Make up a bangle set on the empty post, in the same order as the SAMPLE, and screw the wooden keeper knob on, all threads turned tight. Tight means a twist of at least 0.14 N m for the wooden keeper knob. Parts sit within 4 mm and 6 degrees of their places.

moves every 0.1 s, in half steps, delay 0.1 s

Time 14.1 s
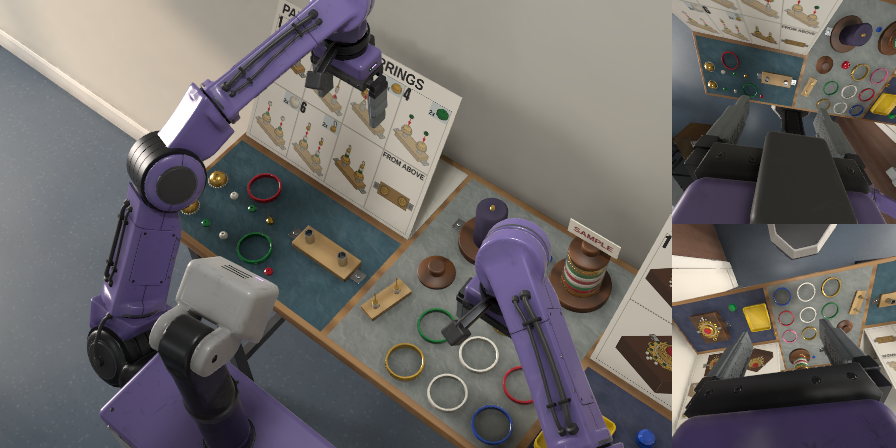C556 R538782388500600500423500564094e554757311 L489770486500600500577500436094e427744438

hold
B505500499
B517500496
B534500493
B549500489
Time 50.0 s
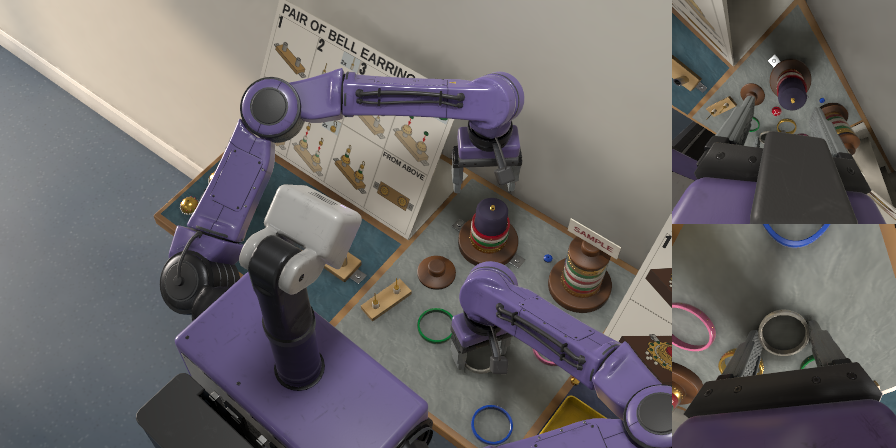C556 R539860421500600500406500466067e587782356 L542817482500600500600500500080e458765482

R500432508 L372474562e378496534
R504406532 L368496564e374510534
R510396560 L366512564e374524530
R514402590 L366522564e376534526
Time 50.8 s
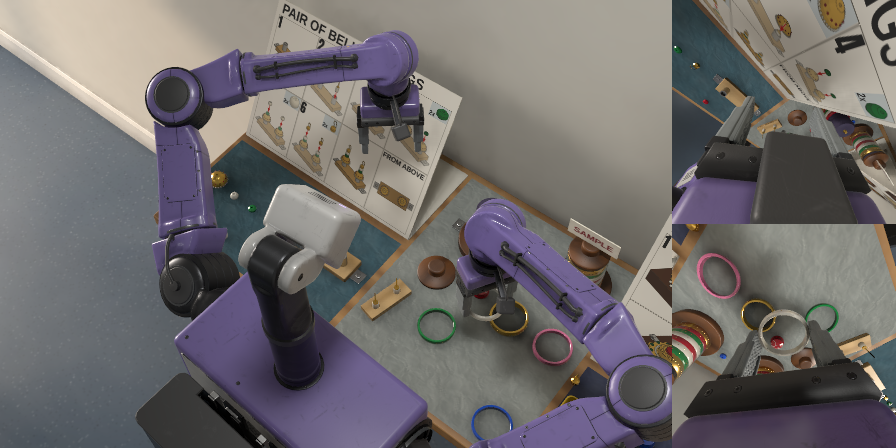C556 R542838438500600499406500466067e581771365 L502814501501600500600499500080e419769491

R520446632 L404542544
R522452636e438504602 L432534532
R522460634e434516604 L458526520
R520478622 L480516510
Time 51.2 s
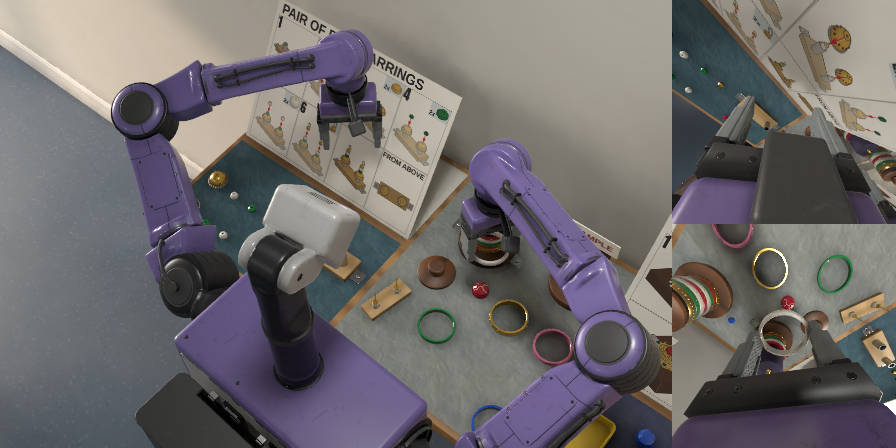C556 R544829456499600499406499466067e573770380 L487819508501600500600499500080e405778491

R518496602
R512512570
R508518540502500498500
hold
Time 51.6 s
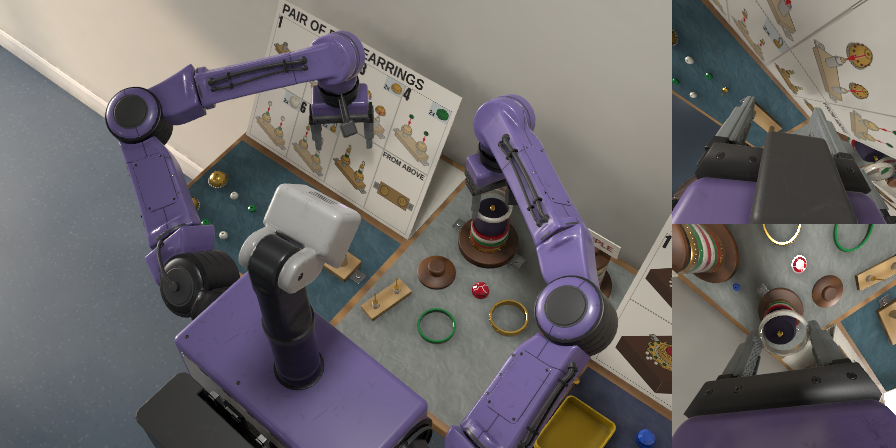C556 R547826476499600499406499466067e563774394 L484822510500600500600500500080e403779491

hold
hold
R502502500
hold
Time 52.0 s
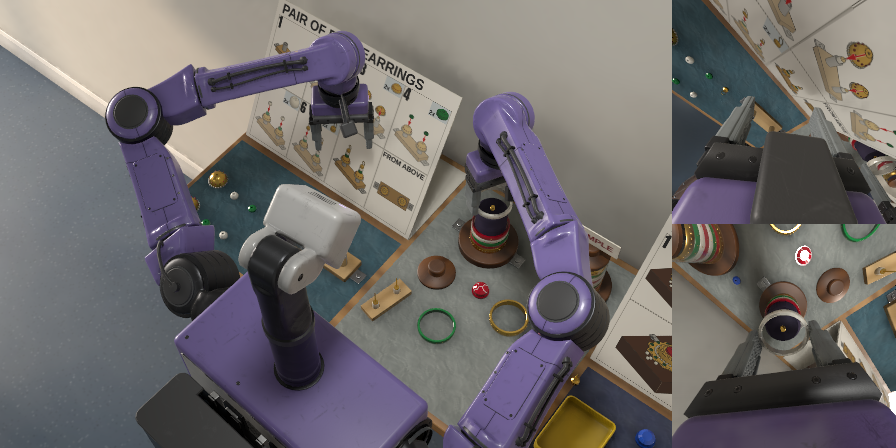C556 R548827478500600500406500466067e562775395 L484822510500600500600500500080e403779491

hold
R500514500
R500528502
R500540502
R500544502
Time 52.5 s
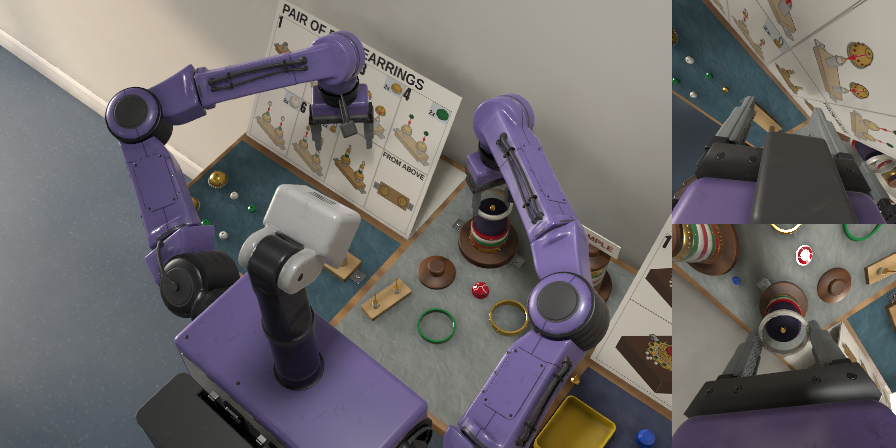C556 R548828478500600500406500466067e562776396 L483822510500600500600500500080e403779491

R500552500e512526502
R502560498e514530502
R500556498e514532502
R502542500500500500513e508522502
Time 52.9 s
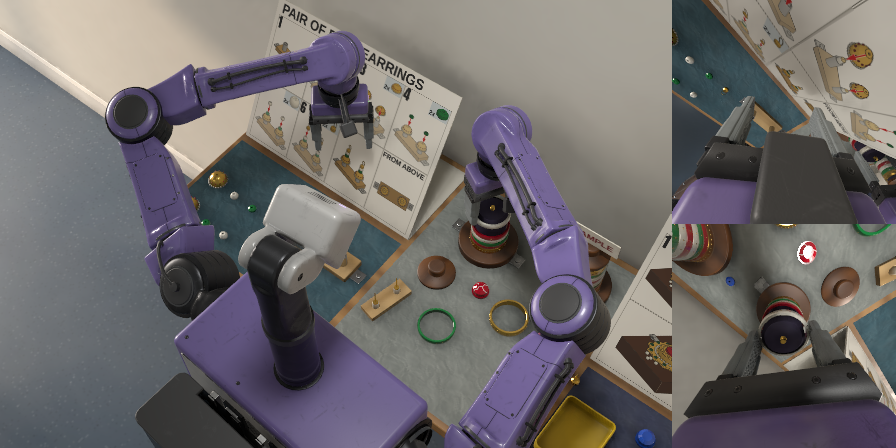C556 R548836479500600500406500466067e563779396 L483822510500600500600500500080e403779491

R500524500e502510504
hold
hold
hold
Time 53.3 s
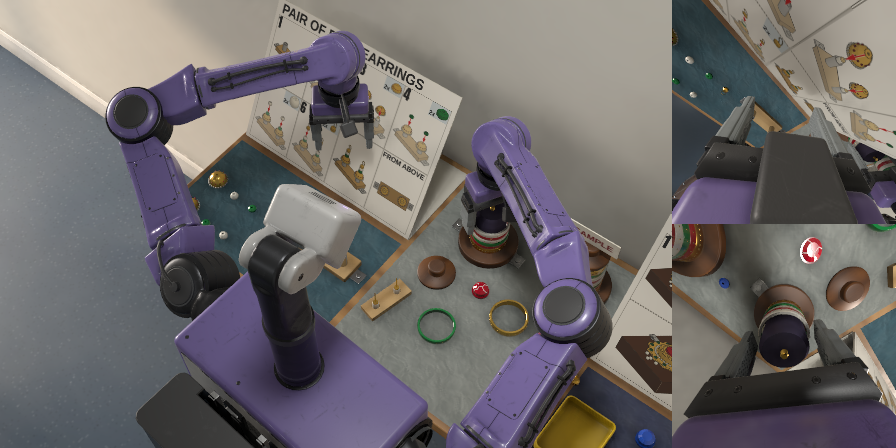C556 R548843479500600500406500466080e564782396 L484822510500600500600500500080e403779491

hold
R500466500
R498432496
R488398482e496450480
R476392462e504442466
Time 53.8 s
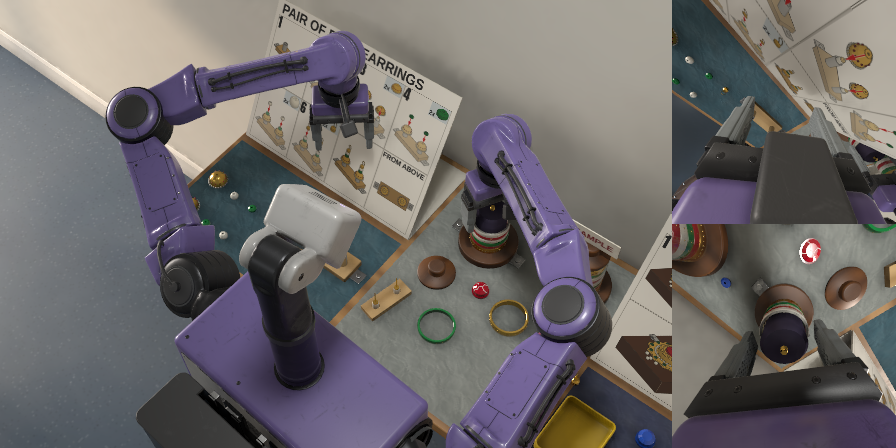C556 R548841479500600500406500466080e563780396 L484822510500600500600500500080e403779491

R458418430e522442446
R444456406e534450432
R434500388
R430528384
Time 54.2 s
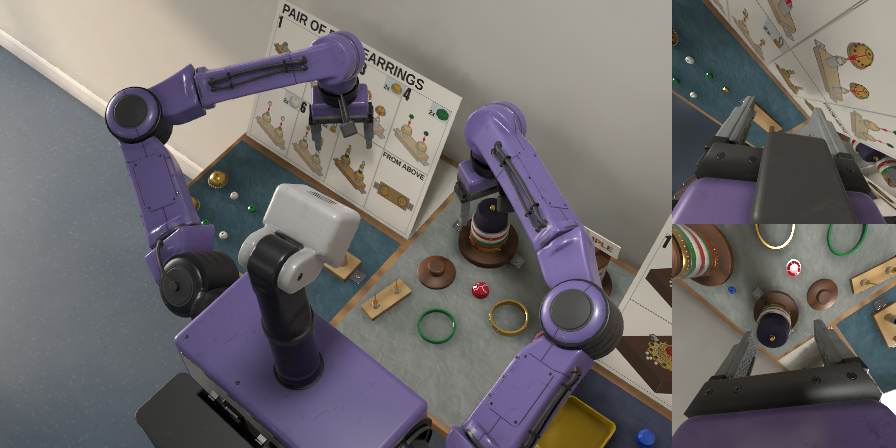C556 R543825470500600500406500466080e566771389 L483822510500600500600500500080e403779491

R432550384e538486438
R432564388e534496448
R436576392e532508458
R440582400e526512470 L500500500
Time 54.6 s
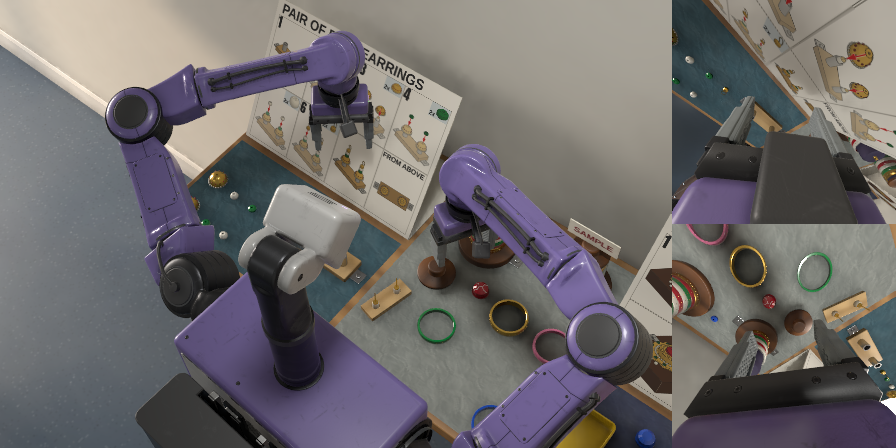C556 R532831452501600501406501466080e572767379 L483822509500600500600500500080e403779491

R450582416
R460576434
R474560458
R486542476
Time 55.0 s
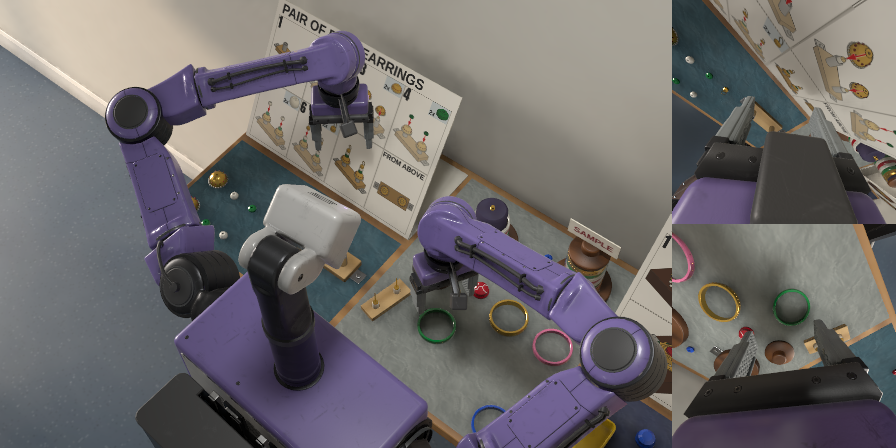C556 R524844438500600500406501466080e575769375 L483822509500600500600500500080e403779491

R494524490
hold
hold
hold
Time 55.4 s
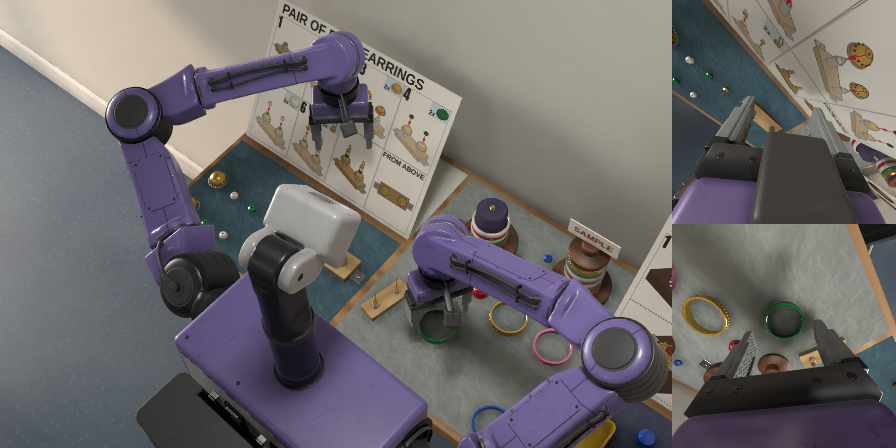C556 R522849435500600500406500466080e576771375 L483822510500600500600500500080e403779491

hold
R500522500
R498544500e506524512
R498560498e508534516
R498556500
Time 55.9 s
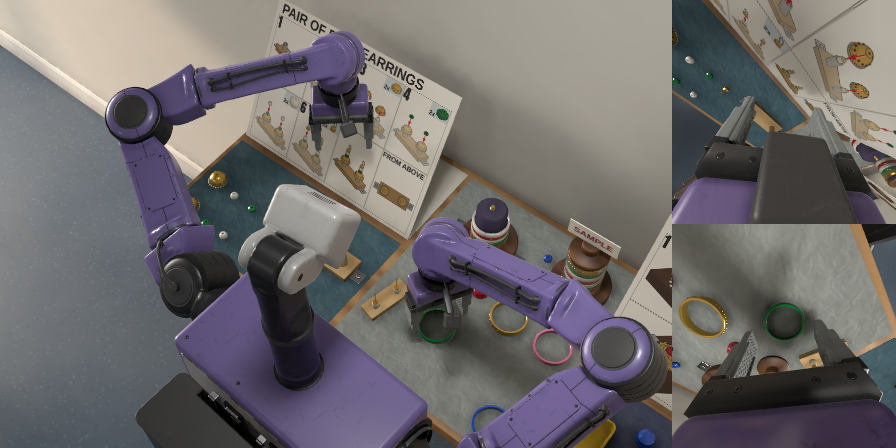C556 R522852435500600500406500466080e576772376 L483822509500600500600500500080e403779491

R500542500
R500528500
R500516498
hold
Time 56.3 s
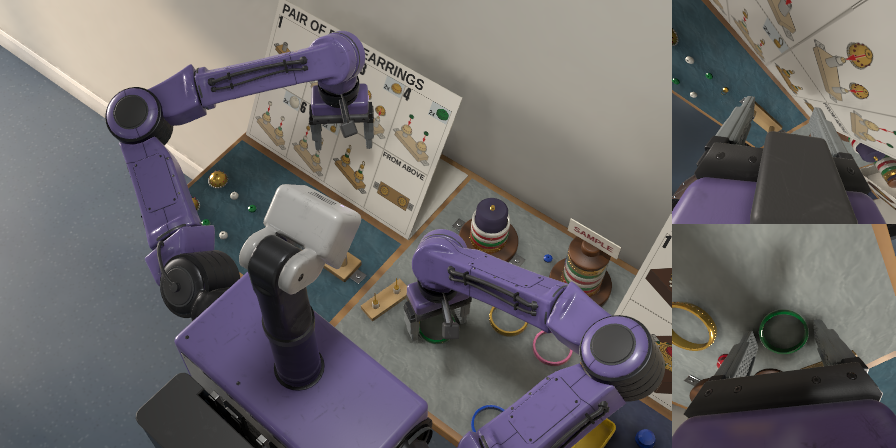C556 R522859435500600500406500466080e577776379 L483822510500600500600500500080e403779491

hold
R500500500500500500482
hold
hold
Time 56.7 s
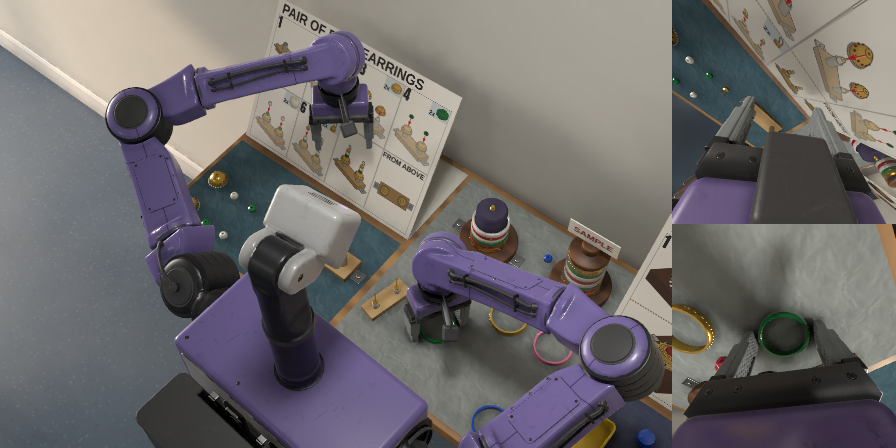C556 R522860435500600500406500466067e577776379 L483822510500600500600500500080e403779491

hold
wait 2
R502464502
R506426508e496468480
R518394530e494460478
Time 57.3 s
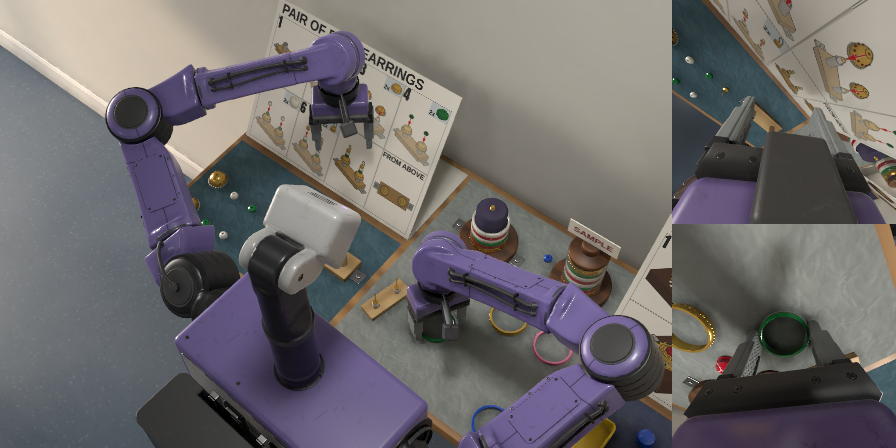C556 R522860435500600500406500466067e577776379 L483822510500600500600500500080e403779491

R534386554e488464488
R550394582500500500500e482474506
R560404600e476482522
R566416610e472492536
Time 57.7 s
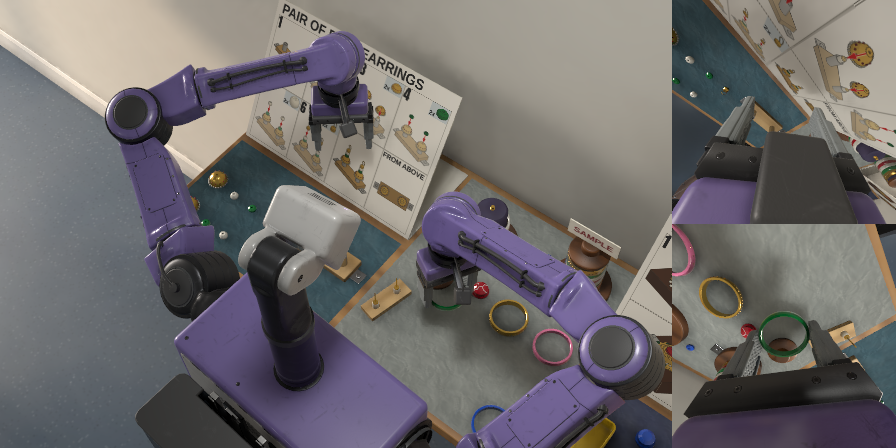C556 R527841444500600500406500466067e575770376 L483822509500600500600500500080e403779491

R570426614e468500548
R572434618e462508558
R574446618e454516568
R570464612e452524570
